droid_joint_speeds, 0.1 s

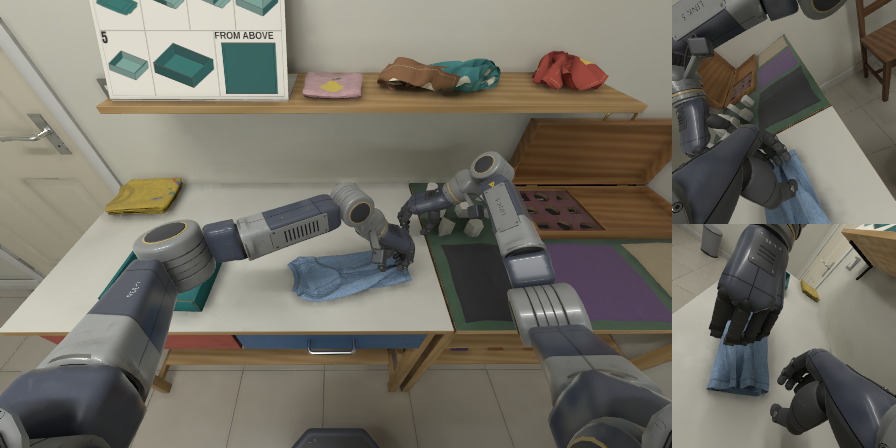R joints 27 61 -34 47 -112 91 106, 611 -221 910, 1 3 -100, 26 97 3, 28, tips 15 25 124, 21 68 125, 4 69 125, -13 69 122, -28 71 110. L joints 4 73 -83 69 82 -56 -18, 490 -138 908, -1 3 -100, -20 98 3, 26, tips 15 -26 124, 21 -67 125, 4 -68 125, -13 -68 122, -27 -70 109. Torso joints 584. Base. Head 0 46. Camera 115 -1 1446, 69 0 -72, 0 -100 0

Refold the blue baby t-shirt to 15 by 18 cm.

[-0.21, 0.15, -0.01, -0.52, 0.10, 0.01, -0.48, 0.71, 0.000, 0.000, 0.000, 0.000, 0.000, 0.000, 0.000, 0.000, 0.000, 0.000, 0.000, 0.000, 0.000, 0.000, 0.000, -0.45, -0.03, 0.10, -0.68, 0.21, 0.00, -0.49, 0.71, 0.000, 0.000, 0.000, 0.000, 0.000, 0.000, 0.000, 0.000, 0.000, 0.000, 0.000, 0.000, 0.000, 0.000, 0.000, 0.006, 0.000, 0.000, 0.00, 0.00, 0.00]
